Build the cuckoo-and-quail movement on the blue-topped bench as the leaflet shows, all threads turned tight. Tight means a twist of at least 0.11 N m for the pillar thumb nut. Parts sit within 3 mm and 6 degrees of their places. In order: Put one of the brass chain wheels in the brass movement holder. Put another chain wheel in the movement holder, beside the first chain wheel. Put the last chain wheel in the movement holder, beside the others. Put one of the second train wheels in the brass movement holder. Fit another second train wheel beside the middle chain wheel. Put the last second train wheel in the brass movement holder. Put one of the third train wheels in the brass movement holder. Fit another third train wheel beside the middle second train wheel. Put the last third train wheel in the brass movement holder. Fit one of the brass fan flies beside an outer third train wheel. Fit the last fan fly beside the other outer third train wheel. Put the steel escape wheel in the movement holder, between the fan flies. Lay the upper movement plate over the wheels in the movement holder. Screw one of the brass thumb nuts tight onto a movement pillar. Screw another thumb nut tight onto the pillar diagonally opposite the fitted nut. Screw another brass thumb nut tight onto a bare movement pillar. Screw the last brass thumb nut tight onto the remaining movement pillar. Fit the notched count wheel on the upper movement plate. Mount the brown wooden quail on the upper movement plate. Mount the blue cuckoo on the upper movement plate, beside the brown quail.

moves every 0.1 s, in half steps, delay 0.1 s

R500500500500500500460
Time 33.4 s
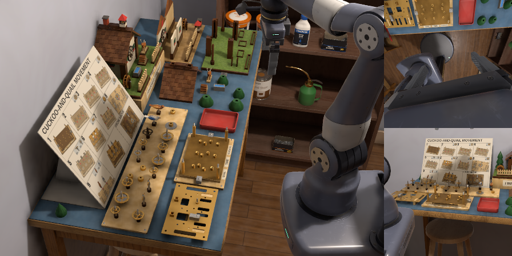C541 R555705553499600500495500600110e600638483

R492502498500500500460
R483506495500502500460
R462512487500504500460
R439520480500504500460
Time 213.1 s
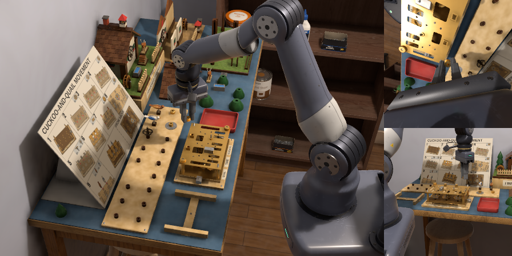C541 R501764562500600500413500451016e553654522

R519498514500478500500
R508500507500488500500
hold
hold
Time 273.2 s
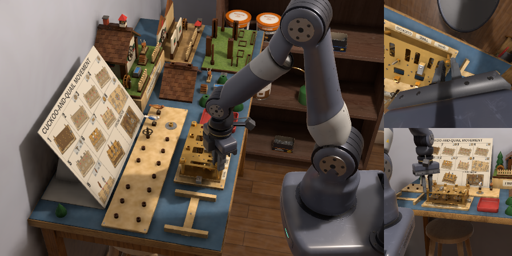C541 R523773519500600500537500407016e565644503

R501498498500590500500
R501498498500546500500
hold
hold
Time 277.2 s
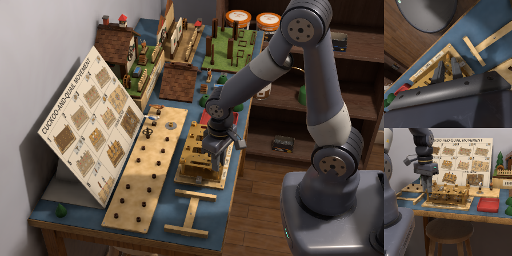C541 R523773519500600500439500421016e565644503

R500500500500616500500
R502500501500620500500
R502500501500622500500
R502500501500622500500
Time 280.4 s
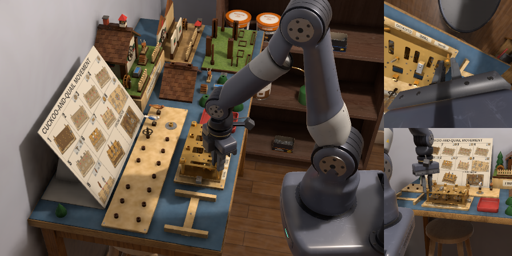C541 R523773519500600500551500414017e565644503

R502498501500500500500
hold
R500498500
R500490500500494500500
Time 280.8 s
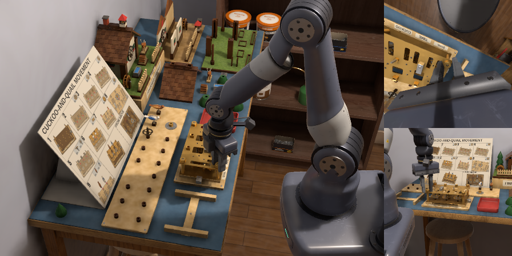C541 R523773519500600500550500413024e565644503

R499478502500484500500
R495470511500472500500
R487472523500460500500
R474484544500442500500
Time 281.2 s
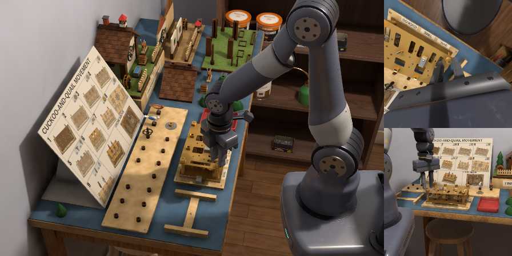C541 R522768521500600500563500422024e568643502

R462496564500428500500
R454502578500416500500
R449502585500408500500
R446502590500406500500
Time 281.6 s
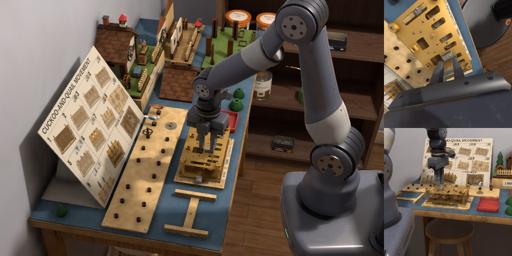C541 R513767535500600500595500468024e564645507

R446502590500404500500
R449504587500406500500
R449502587500406500500
R449502587500406500500
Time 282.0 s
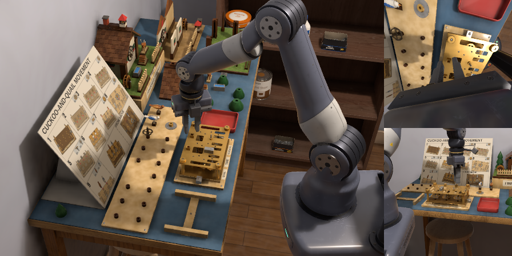C541 R501768554500600500593500538024e554652518

R449502587500406500500
R450502581500412500500
R454502576500416500500
R465508560499432502500
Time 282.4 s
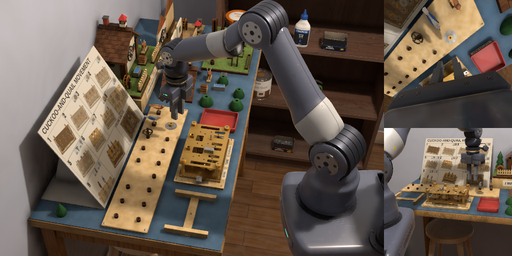C541 R490768573501600499548500588024e546662529

R477516541501454502500
R487534521502476501500
R496550507502490501500
R500548500
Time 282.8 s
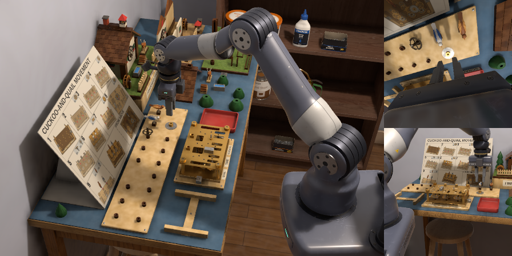C541 R485774581500600500520500598024e541671535

R501532498
R502518499
R502508499
hold
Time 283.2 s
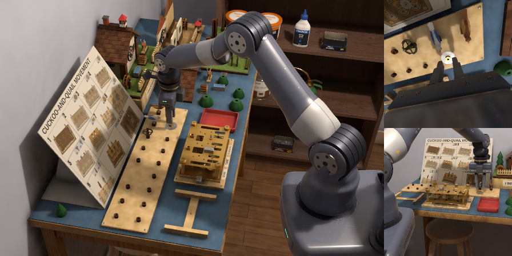C541 R485781581500600500519500598024e539674537

hold
hold
R500508500
R500520500
R500526500
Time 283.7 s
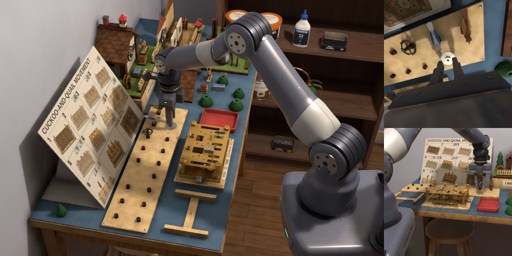C541 R485782581500600500519500598024e539675537

R501524498
R502516499
R502508499
hold
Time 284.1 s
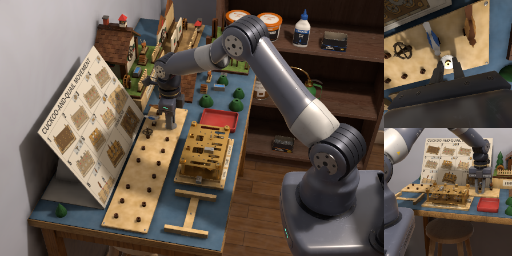C541 R485787581500600500519500598024e537678539

hold
R500500500500500500477
hold
hold
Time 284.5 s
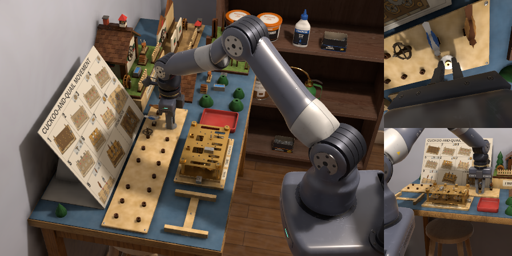C541 R485787581500600500519500598020e537678539

R502500499
R502498499
R502486499
R502470501
R500440500
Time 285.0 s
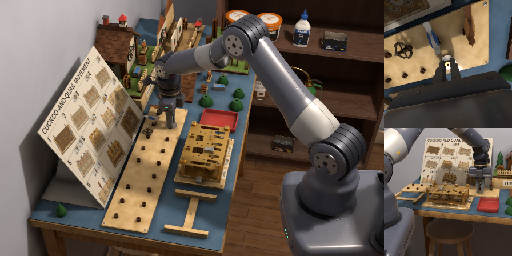C541 R485785581500600500519500598013e537677538

R502418499
R509414490
R518424482
R538448463
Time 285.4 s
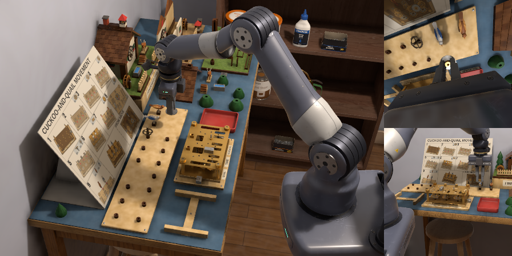C541 R486771580500600500519500598013e542670535

R557474444498498499500
R571488430
R577496425500498500500
R578498423500496500500
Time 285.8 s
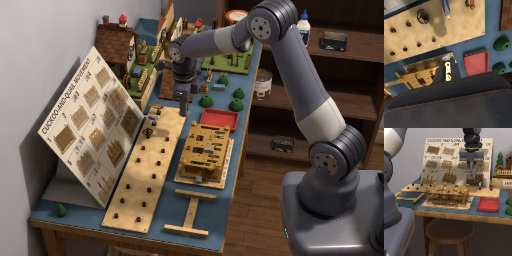C541 R499764568500600500519500598013e551658526

R578498423
R569498431
R556500446
R535508467499498498500
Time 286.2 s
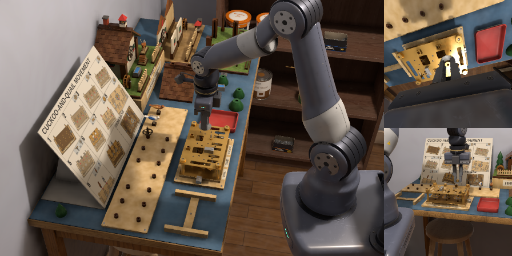C541 R514764552499600500517500599013e562648516

R517514484
R506512495
R502506499
R500502500
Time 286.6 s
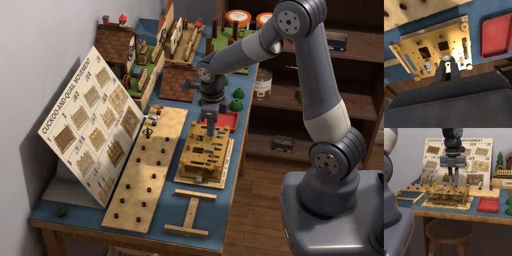C541 R518766549500600500516500599013e564647514

hold
hold
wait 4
R502506501
R502512501
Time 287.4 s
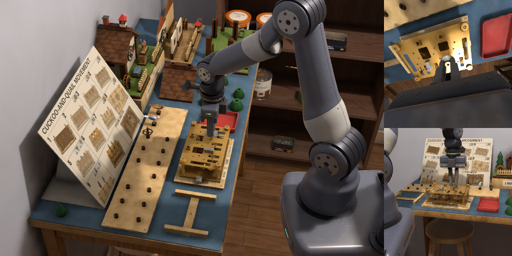C541 R517767549500600500516500599013e563647515

R502516501
R502514501
R500514500
R500512500
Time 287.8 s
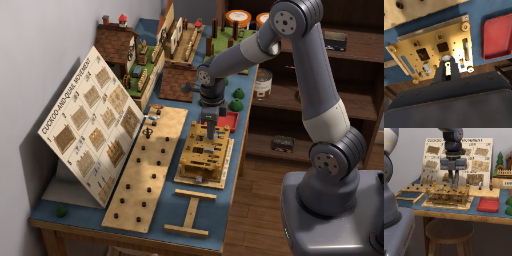C541 R518770549500600500516500599013e562648516

R501508498
hold
hold
R502502501
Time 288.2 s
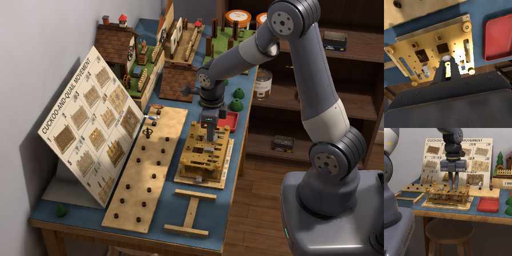C541 R518771549500600500516500599013e561649517

hold
hold
R500502500500500500513
hold
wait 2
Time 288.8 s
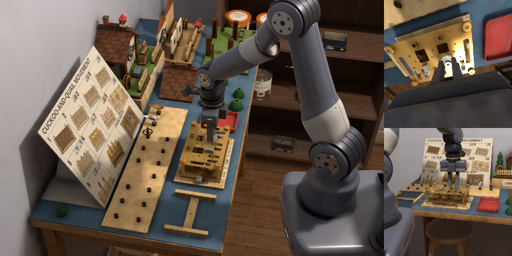C541 R517771549500600500516500599019e561649517

R502494501500502500500
R502482501500504500500
R493474508
R482474520500504500500
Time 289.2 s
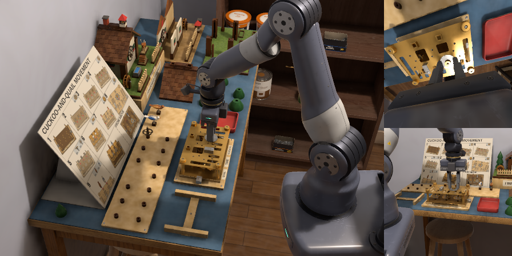C541 R518770549500600500517500598026e562648516

R463482539
R444494560
R432502573
R426504578
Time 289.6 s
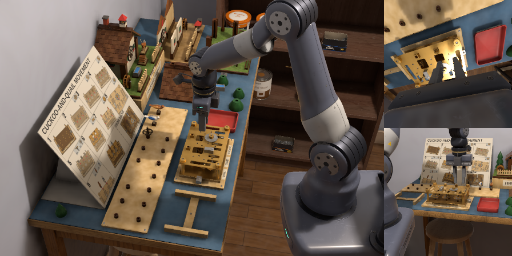C541 R510766557500600500519500598026e558651520

R426502578
R426502580
R426504578
R428504579
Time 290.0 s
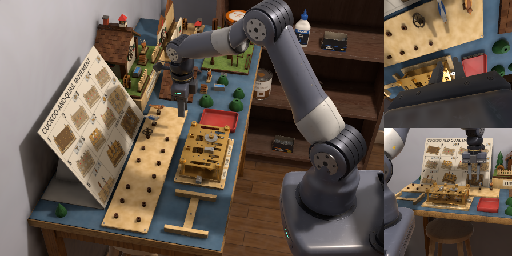C541 R493767575501600499519501598026e547662530

R429502577
R432502573
R445508557
R463524539
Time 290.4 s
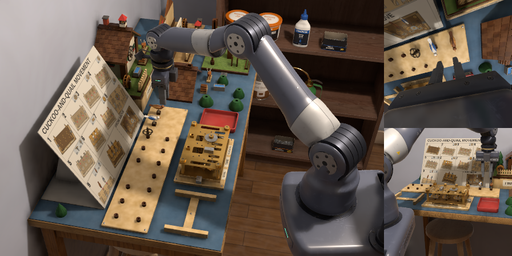C541 R478767591501600499519501598026e537679541

R482532520
R494534507
R500526500
R502514499
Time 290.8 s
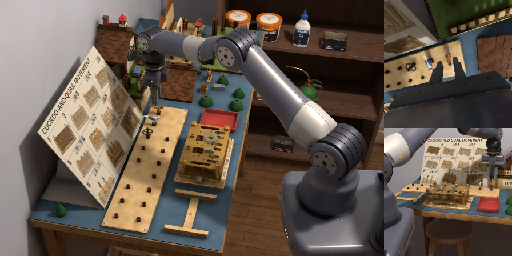C541 R472774597501600499519501598026e533690545

hold
hold
R501498498
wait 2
R502506501
